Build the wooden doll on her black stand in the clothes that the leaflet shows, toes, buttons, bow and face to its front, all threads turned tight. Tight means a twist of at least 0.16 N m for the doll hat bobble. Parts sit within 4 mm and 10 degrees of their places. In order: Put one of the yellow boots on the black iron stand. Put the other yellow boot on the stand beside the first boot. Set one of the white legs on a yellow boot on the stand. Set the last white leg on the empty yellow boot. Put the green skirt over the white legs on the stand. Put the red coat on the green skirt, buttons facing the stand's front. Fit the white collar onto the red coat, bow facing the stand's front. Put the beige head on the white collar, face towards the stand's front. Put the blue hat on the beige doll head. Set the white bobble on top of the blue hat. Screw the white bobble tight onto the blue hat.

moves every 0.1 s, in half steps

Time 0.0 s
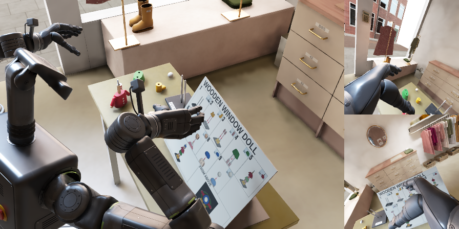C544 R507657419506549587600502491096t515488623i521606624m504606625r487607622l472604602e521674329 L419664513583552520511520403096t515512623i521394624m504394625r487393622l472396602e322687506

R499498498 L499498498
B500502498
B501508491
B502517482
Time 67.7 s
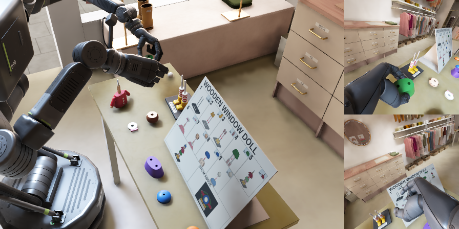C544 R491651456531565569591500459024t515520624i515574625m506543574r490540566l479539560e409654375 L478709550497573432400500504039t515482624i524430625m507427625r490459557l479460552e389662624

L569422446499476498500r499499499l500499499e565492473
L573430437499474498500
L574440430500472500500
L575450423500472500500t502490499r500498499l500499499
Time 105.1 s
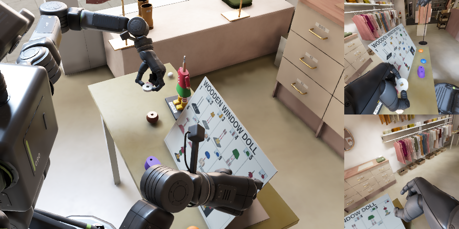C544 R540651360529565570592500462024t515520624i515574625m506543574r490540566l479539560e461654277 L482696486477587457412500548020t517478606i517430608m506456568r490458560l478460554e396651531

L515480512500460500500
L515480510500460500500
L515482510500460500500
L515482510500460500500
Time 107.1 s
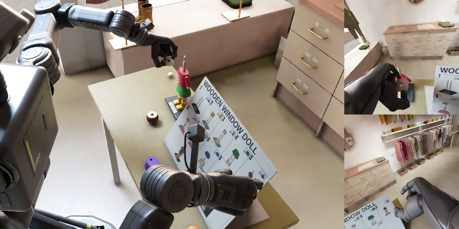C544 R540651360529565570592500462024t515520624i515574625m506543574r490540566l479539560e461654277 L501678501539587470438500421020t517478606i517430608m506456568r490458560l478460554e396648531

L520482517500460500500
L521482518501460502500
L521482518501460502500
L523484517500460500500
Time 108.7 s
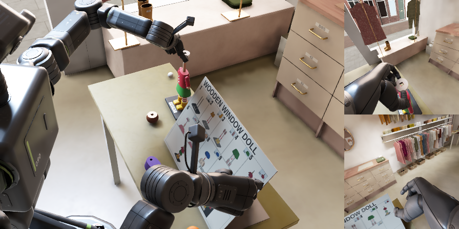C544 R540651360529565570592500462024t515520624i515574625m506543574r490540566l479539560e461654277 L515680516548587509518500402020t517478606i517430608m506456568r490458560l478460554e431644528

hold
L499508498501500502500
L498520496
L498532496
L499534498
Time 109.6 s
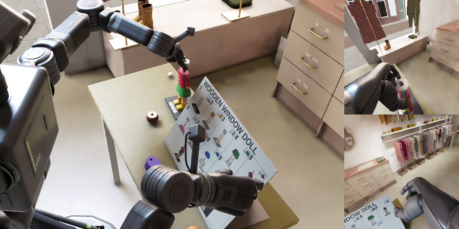C544 R540651360529565570592500462024t515520624i515574625m506543574r490540566l479539560e461654277 L515690516547588509518501402020t517478606i517430608m506456568r490458560l478460554e431646528

L498534496
L499536498500496500500
L497530499
L497518499500496500500
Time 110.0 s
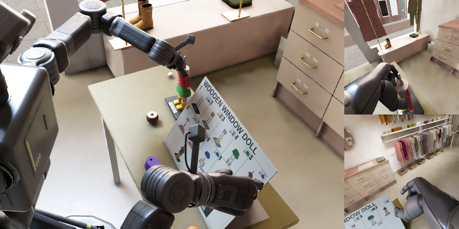C544 R540651360529565570592500462024t515520624i515574625m506543574r490540566l479539560e461654277 L515697515547588510520501402020t517478606i517430608m506456568r490458560l478460554e432648528

L497508499
hold
hold
hold
Lt499500500i501502499
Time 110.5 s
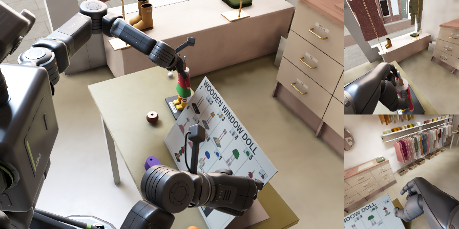C544 R540651360529565570592500462024t515520624i515574625m506543574r490540566l479539560e461654277 L515698516547588511521501402020t517478606i517430608m506456568r490458560l478460554e433648527

Lt499500500i500501500
Lt500501500i500499500
Lt500502500i499498500
Lt500503500i500497500
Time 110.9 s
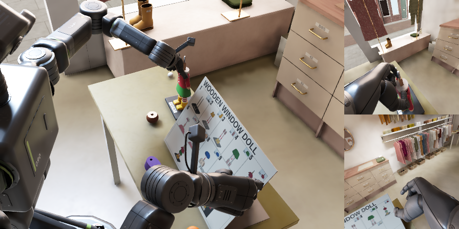C544 R540651360529565570592500462024t515520624i515574625m506543574r490540566l479539560e461654277 L515698515547588511521501402021t517479607i517429608m506456568r490458560l478460554e433648527

Lt500503500i500497500
Lt498508504i498490502m500500503r500500502l500500502
Lt499511511i498482511m500500504l501501503
Lt499510512i499482513m500500505r500500503l501502503
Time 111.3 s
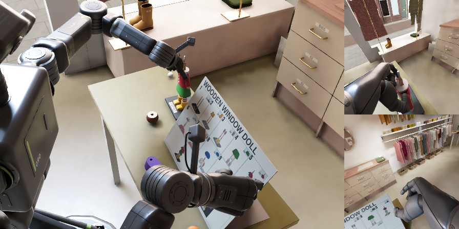C544 R540651360529565570592500462024t515520624i515574625m506543574r490540566l479539560e461654277 L515698515547588511521501402031t516485609i516423610m506456569r490458561l478460555e433648527

Lt498506509i500492510l501501503
Lt499504505m500500502r500500502l500500502
Lt498501501i500504500m500500501r500500502
Lt498501501m500500501l500500501
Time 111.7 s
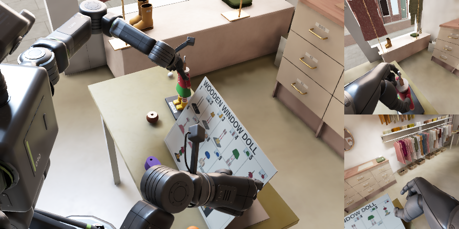C544 R540651360529565570592500462024t515520624i515574625m506543574r490540566l479539560e461654277 L515698515547588510521500402044t514493620i515411622m506456573r490458564l479461559e433648527

Lr500501501
L495494498r500501501
L489482497
L483470498500504500500t501499499r500501501
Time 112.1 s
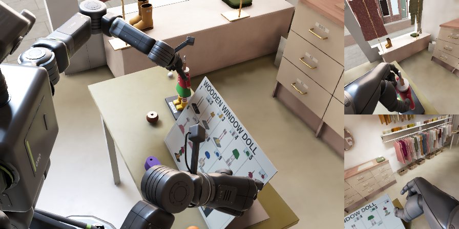C544 R540651360529565570592500462024t515520624i515574625m506543574r490540566l479539560e461654277 L514697515547588510521500402045t513494621i515413621m506456574r490459565l478461559e432648528

L478462496501508497500t502499499
L469462496502516495500
L459466494502526495500t501500500
L452482494501534493500
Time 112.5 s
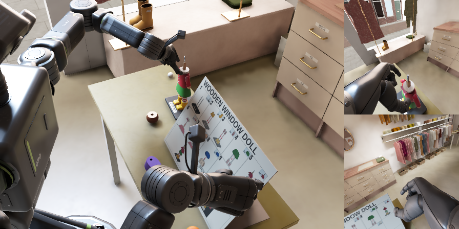C544 R540651360529565570592500462024t515520624i515574625m506543574r490540566l479539560e461654277 L508690514550587506510501401044t515493620i515413621m506456574r490460566l478461559e422647530

L451500492500538491500
L455516492500538491500
L462524493498538492500
L468528494498538492500
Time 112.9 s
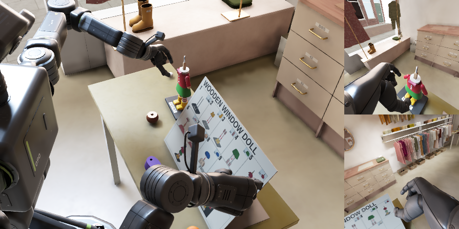C544 R540651360529565570592500462024t515520624i515574625m506543574r490540566l479539560e461654277 L500692513554584492484501401044t515494620i515413621m506456574r490460566l478461559e402647531

L472532494498538492500e411500490
L475532495498538492500e418502486
L480532497495538491500
L481534499495538491500
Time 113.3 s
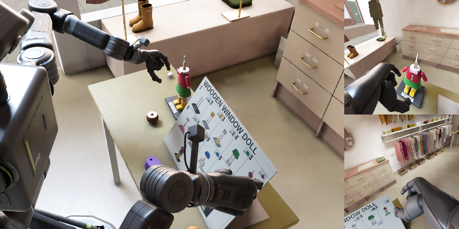C544 R540651360529565570592500462024t515520624i515574625m506543574r490540566l479539560e461654277 L495698511555581478462501408044t515494620i515413621m506456574r490460566l478461559e386647529

L485534497495538491500
L485534497495538494500
L487534498495538494500
L488534499495538494500
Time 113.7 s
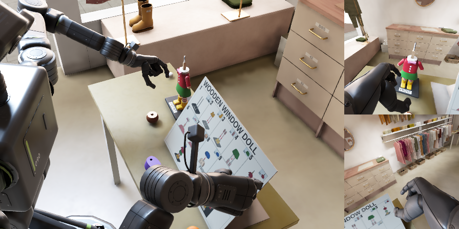C544 R540651360529565570592500462024t515520624i515574625m506543574r490540566l479539560e461654277 L491707510549577459436500423044t515494620i515413621m506456574r490460566l478461559e379644526

L488534499495538494500
L487534500493538495500
L488534499493538495500
L488536499493536495500
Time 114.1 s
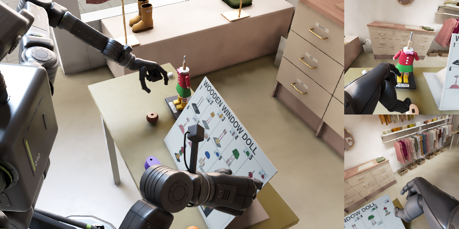C544 R540651360529565570592500462024t515520624i515574625m506543574r490540566l479539560e461654277 L488714510539573444418500443044t515494620i515413621m506456574r490460566l478461559e385636528

L487538498493536495500
L486540498491538496500
L485542497491538496500
L486544491492538497500
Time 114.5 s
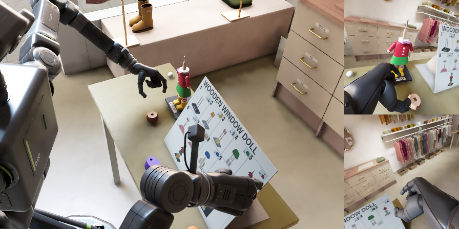C544 R540651360529565570592500462024t515520624i515574625m506543574r490540566l479539560e461654277 L485722510525568431406500466044t515494620i515413621m506456574r490460566l479461559e397635530

L487546484492536497500
L490542481493532499500
L494532480496524500500
L499516485497514499500
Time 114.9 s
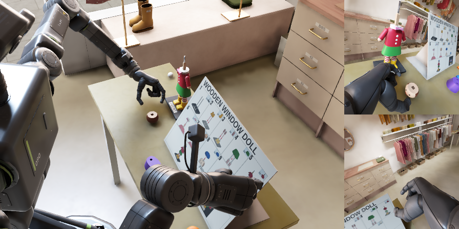C544 R540651360529565570592500462024t515520624i515574625m506543574r490540566l479539560e461654277 L483731507510564424401500488044t515494620i515413621m506456574r490460566l478461559e405643531

L500506491
hold
L499498498
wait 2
Lt500502501i499497502
Lt501507504i500491504
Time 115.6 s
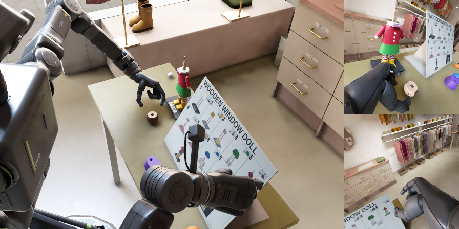C544 R540651360529565570592500462024t515520624i515574625m506543574r490540566l479539560e461654277 L483732506508564424401500490044t515494620i515413621m506456574r490460566l478461559e406644531

Lt501513504i500489504
Lt500514502i501487501
Lt500511499i501491499
Li500495499
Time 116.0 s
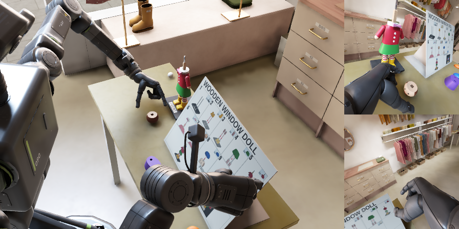C544 R540651360529565570592500462024t515520624i515574625m506543574r490540566l479539560e461654277 L483732506508564424401500490066t515508624i515398624m506456574r490460566l479461559e406644531

hold
hold
hold
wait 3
L501506484t499490502i500503501
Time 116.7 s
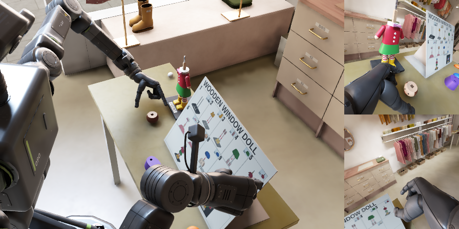C544 R540651360529565570592500462024t515520624i515574625m506543574r490540566l479539560e461654277 L483732506508564424401500490071t516512623i515395624m506456574r490460566l478461559e406644531

L505518470501500502500t499484502i500508502
L505526461t499482501i500511501
L505528461t500487500i500514500
L502524465t500495500i500511500
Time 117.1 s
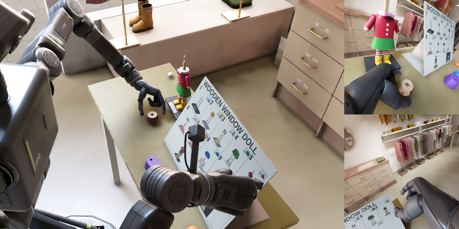C544 R540651360529565570592500462024t515520624i515574625m506543574r490540566l479539560e461654277 L483737499508564424401499490047t515494624i515407625m506456574r490460566l479461559e408647531

L502518474t500495500i500502500
L500508487t500491500i500506501m500500499r500500498l500500499
Lt500498500i500503500m500500501r500499500l501500500
Li500504500
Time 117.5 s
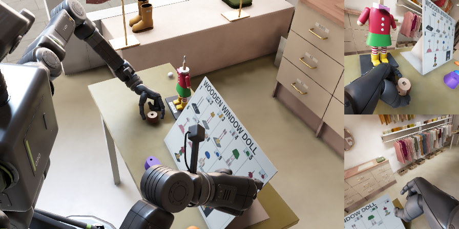C544 R540651360529565570592500462024t515520624i515574625m506543574r490540566l479539560e461654277 L484739496508564424401499490036t515487624i515415626m506456574r490460565l478461559e410649531

Lt500502500i500499500m500500501r500500501l500500501
Lt500496500i500503500m500500499r500500499l500500499
Lt500496500i500504500m500500499r500501500l500500501
Lt500496500i500503500
Lt500496500i500504500r500500501l500500501
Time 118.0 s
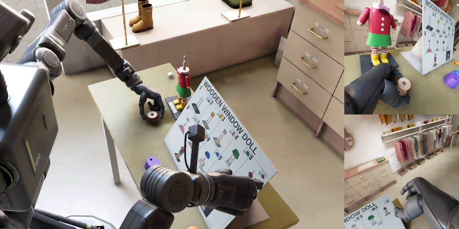C544 R540651360529565570592500462024t515520624i515574625m506543574r490540566l479539560e461654277 L484739496508564424401499490034t515486624i515418626m506456574r490460566l479461559e410649531

Li500505500
Lt500497500
Lt500497500i500505500
Lt500496500i500502500
Lt500498500i500504500r500500499l501500499
Lt501493499i501508499m500500498r500500497l501500498
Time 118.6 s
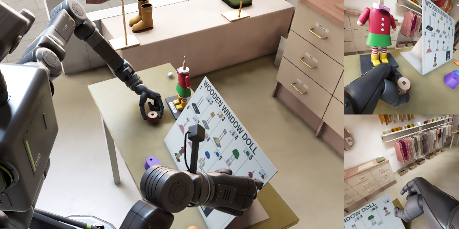C544 R540651360529565570592500462024t515520624i515574625m506543574r490540566l479539560e461654277 L484739496508564424401500490027t515482625i515423626m506456574r490460566l478461560e410649531

Lt501492499i501509499m500500497l501500497
L499490498t501490498i501510498m500500497r500500497
L499478498m500500497r500500497l501500497
L500462500502496499500m500500497r500500497
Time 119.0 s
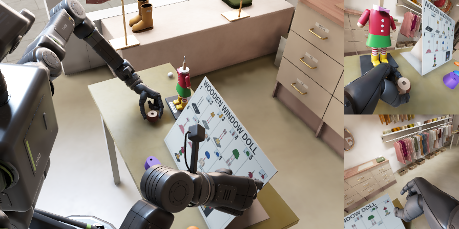C544 R540651360529565570592500462024t515520624i515574625m506543574r490540566l479539560e461654277 L484738496508564424401499490026t515481624i515424625m506456570r490460563l479461557e409648531

L502448504502488499500m500500497r500500497l501500498
L504432507500480500500m500500497r500500497l500500498
L506420512500470500500
L508416516500464500500m500500497r500499497l500500498e438450489
